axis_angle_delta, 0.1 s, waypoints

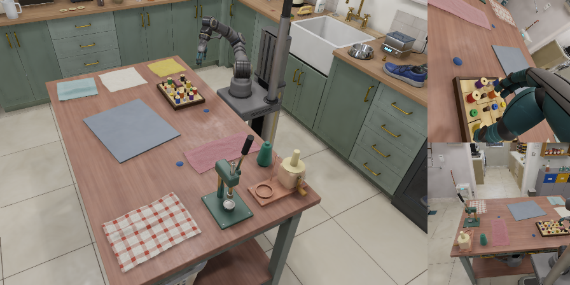R 280 -100 202, 2 -2 -100, 79 61 0, 61, tips 13 2 105, 20 76 105, 5 76 105. Base. Camera 1108 1440 1084, -39 -65 -65, -87 49 4

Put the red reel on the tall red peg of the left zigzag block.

position: -0.1 0.0 0.0; rotation: -0.18 0.98 0.06 0.2; gripper: 6.0; thumb: 0.0 0.1 0.0; index: 0.0 0.0 0.0; middle: 0.0 0.0 0.0
base: 0.0 0.1 0.0
